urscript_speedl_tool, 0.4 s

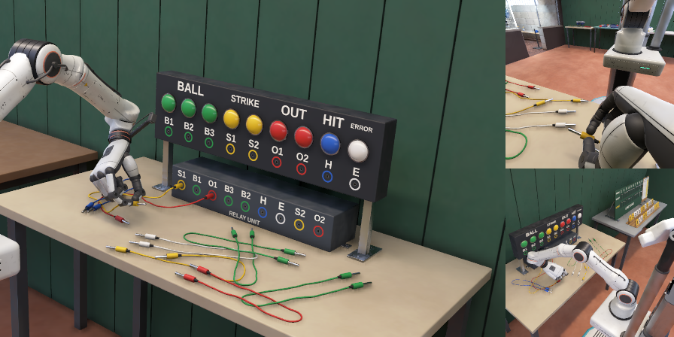R -282 694 1768, 46 84 -27, -52 1 -86, 0, tips 23 50 155, 26 77 158, 10 64 89, -14 61 79, -31 59 72. Base. Camera 755, 2 30 95, 100 -7 0

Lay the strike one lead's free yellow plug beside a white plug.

speedl(in_tool([-0.041, 0.129, 0.038, -0.76, -0.10, 0.56]), a=5)
rq_move(255)
set_thumb([0.000, 0.000, 0.000])
set_index([0.000, 0.000, 0.000])
set_middle([0.000, 0.000, 0.000])
set_ring([0.000, 0.000, 0.000])
set_little([0.000, 0.000, 0.000])
set_base([0.000, 0.000, 0.000])
